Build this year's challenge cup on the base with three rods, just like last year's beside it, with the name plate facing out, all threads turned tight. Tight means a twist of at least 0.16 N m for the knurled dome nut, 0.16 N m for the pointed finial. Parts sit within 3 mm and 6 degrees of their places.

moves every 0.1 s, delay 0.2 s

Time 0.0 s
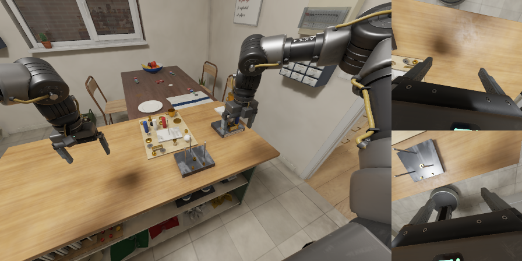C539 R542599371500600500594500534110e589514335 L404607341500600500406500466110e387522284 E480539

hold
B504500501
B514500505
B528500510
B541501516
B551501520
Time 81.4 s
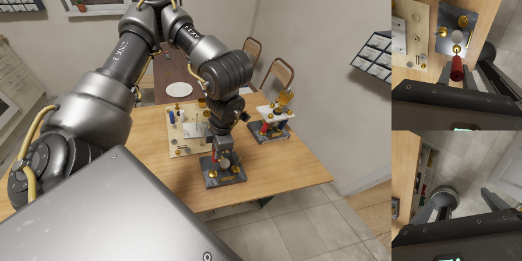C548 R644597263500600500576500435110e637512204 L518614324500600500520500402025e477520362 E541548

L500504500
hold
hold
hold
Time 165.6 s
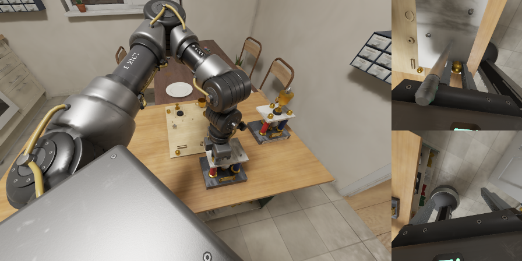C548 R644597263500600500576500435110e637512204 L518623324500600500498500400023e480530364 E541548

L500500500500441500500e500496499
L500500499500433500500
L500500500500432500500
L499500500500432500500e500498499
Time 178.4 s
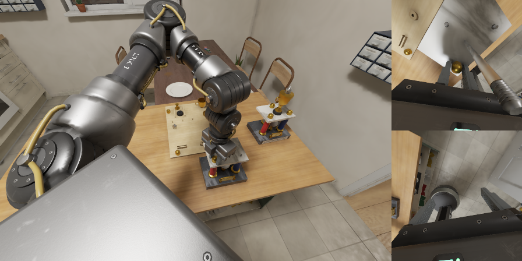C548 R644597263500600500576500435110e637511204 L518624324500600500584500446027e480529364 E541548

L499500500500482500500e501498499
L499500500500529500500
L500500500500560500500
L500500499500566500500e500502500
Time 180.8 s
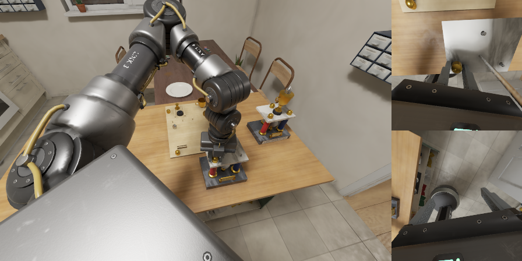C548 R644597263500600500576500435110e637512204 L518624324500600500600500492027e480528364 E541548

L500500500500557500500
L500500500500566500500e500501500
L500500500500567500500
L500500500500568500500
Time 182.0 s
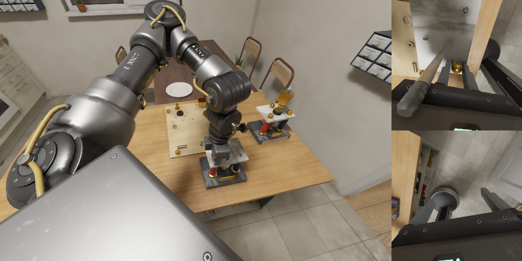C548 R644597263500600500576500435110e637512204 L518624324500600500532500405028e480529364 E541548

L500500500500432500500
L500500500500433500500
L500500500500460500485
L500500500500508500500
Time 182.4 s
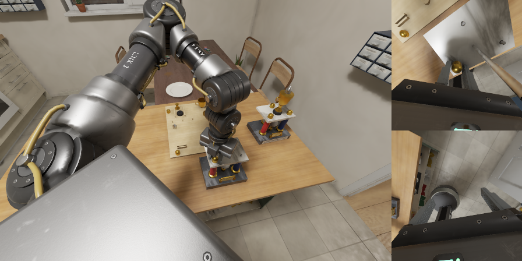C548 R644597263500600500576500435110e637511204 L518624324500600500597500476028e480529364 E541548

L499500500500547500500e501499499
L500500500500564500500
L500500500500568500500
L500500500500568500500
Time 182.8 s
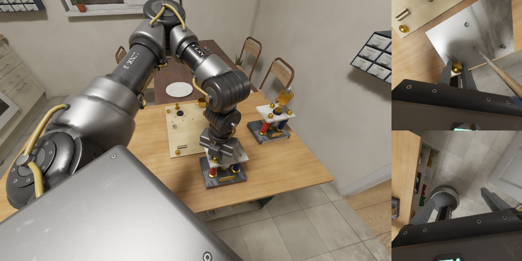C548 R644597263500600500576500435110e637512204 L518624324500600500577500436023e480529364 E541548

L500500500500567500500e500499500
L500500500500568500500
L500500500500500500510
L500500500500475500504
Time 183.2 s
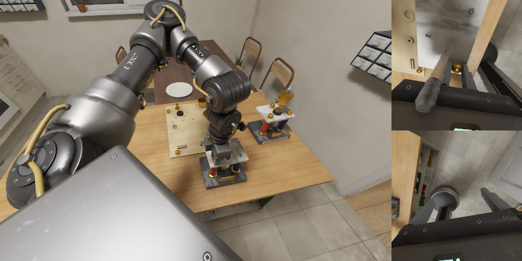C548 R644597263500600500576500435110e637512204 L518624324500600500491500400022e480529364 E541548

hold
hold
hold
hold
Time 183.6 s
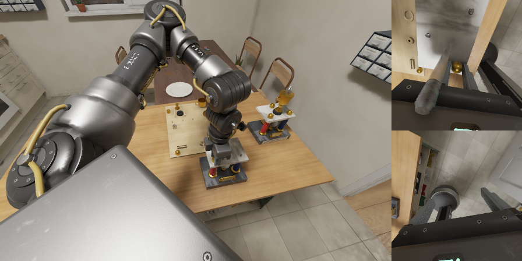C548 R644597263500600500576500435110e637511204 L518624324500600500520500402027e480530364 E541548

hold
L499500500500497500500
L499500500500480500500
L499500499500461500500
L500500499500449500500
L500500500500449500473e502497498
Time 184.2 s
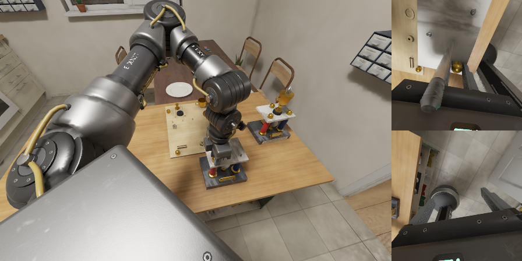C548 R644597263500600500576500435110e637511204 L518624324500600500535500406027e480530364 E541548

L500499500500465500500
L500499500
hold
L500500500500502500500
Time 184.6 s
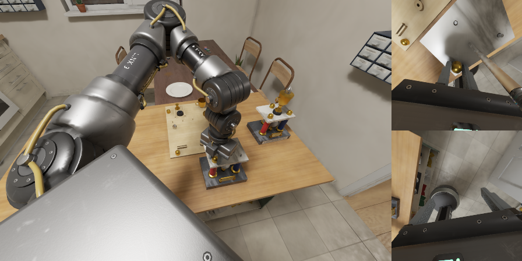C548 R644598263500600500576500435110e637512204 L518624324500600500580500439023e480530364 E541548

L500500500500511500500
L500500500500522500500
L500500500500530500500
L500500500500532500500
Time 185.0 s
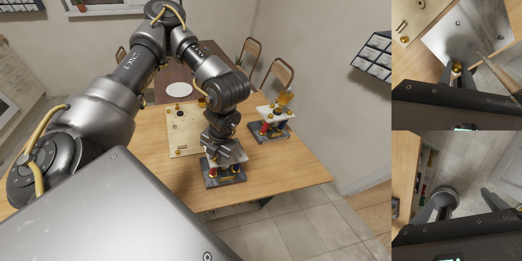C548 R644598263500600500576500435110e637512204 L518624324500600500575500434022e480530364 E541548

L500500499500532500500
L500500499500533500500
L500500499500533500500e501498499
L500500500500531500500
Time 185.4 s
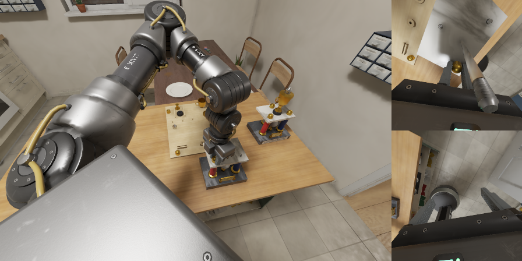C548 R644598263500600500576500435110e637512204 L518624324500600500537500407022e480531364 E541548

L500500499500521500500
hold
hold
hold
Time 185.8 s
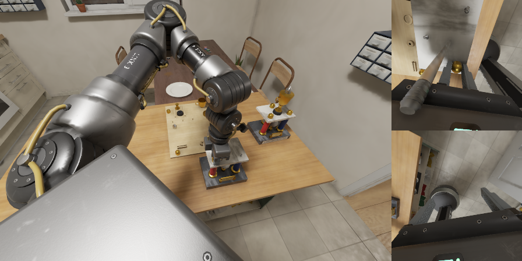C548 R644597263500600500576500435110e637511204 L518624324499600500510500401023e480530364 E541548

hold
L500500499500501500510
L500500499500501500509
hold
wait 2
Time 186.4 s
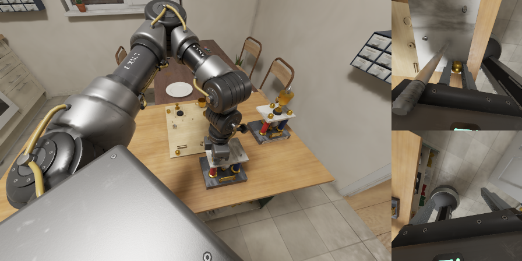C548 R644597263500600500576500435110e637511204 L518624323499600500509500400032e481530364 E541548

hold
L500496501
L500489501
L496483503500495500500
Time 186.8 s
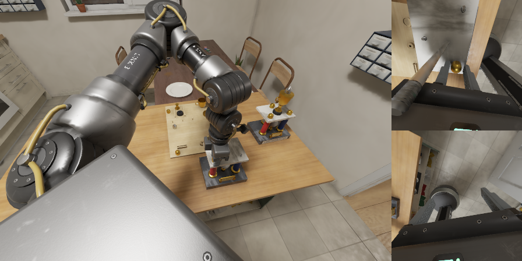C548 R644597263500600500576500435110e637511204 L518623324499600500509500400032e481530364 E541548

L489482507500487501500
L478491516500474501508
L466506525499461503500
L458519531498452503500e446518513
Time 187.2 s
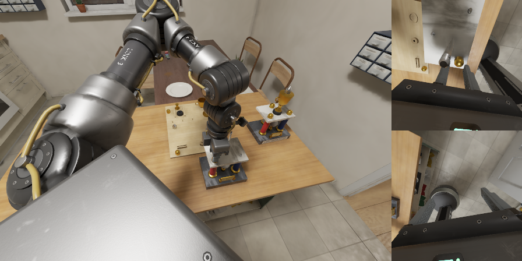C548 R644597263500600500576500435110e636512205 L512618328499600500531500405037e473525365 E541548

L455526534497447503500e439523511
L454528534497445503500
L454529534497445503500
L455528533497447502500
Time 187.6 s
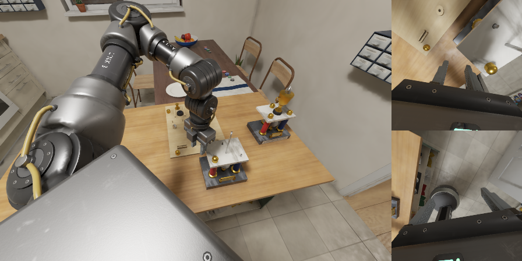C548 R644597263500600500576500435110e637511204 L495628340497600494586500448040e451534369 E541548

L456530532497448501500
L464532527497457500500e449524489
L474535519498469500500
L486532511499483500500
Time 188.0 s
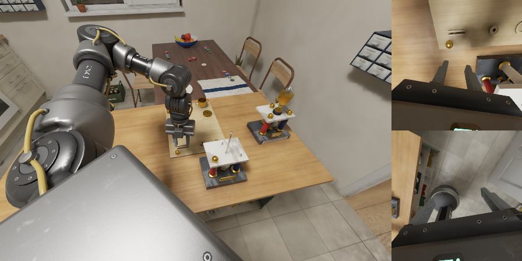C548 R644597263500600500576500435110e637512204 L481638351501599488600500504040e426545367 E541548

L494525504500492500500
L499515501
L500507500501500500500
hold
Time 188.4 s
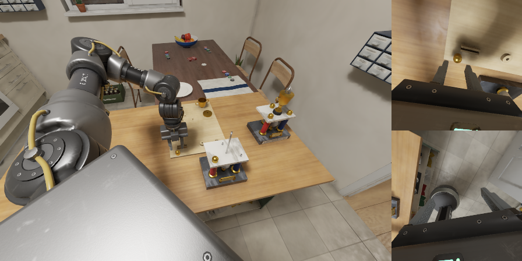C548 R644597263500600500576500435110e636512204 L477648353502599487598500520040e422551366 E541548

hold
hold
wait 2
L500504499
L500510499
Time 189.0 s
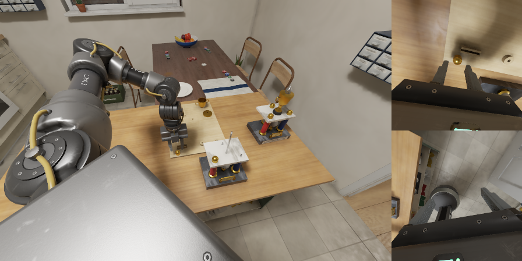C548 R644597263500600500576500435110e637512204 L477649354502599488598500520040e422551366 E541548

L500517500
L501521501
L501518501
L500511500
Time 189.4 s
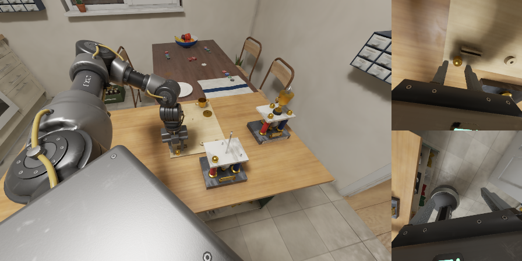C548 R644597263500600500576500435110e637512204 L478653354502599488598500520040e424554366 E541548

L500505499
hold
hold
L500500500500500500460
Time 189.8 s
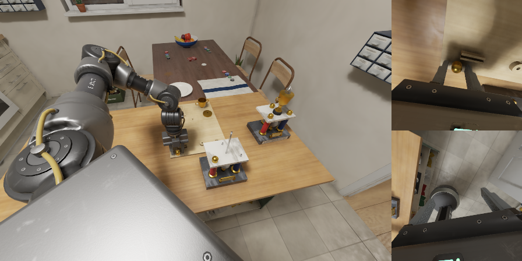C548 R644597263500600500576500435110e637512204 L478657353502599488598500520040e425556367 E541548

hold
hold
hold
hold
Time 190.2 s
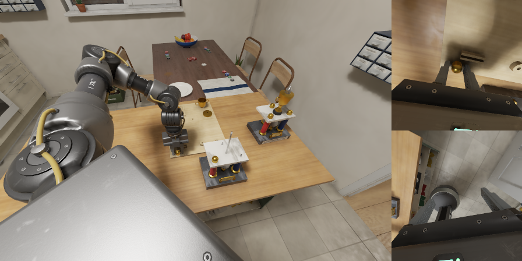C548 R644597263500600500576500435110e637512204 L478658353502599488598500520023e425555367 E541548

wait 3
L500492500
L500484500
L500469500
L500458500e492478496
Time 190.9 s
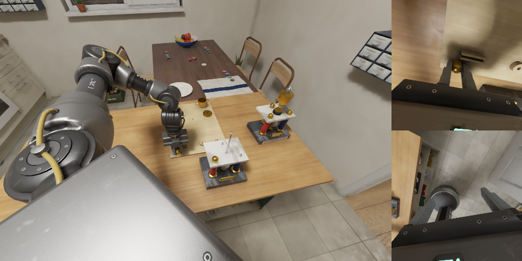C548 R644597263500600500576500435110e637511204 L478656353502599488598500520023e424554366 E541548

L500449500e491472495
L502446499499499501500
L511450497499495501500
L522457495499489500500
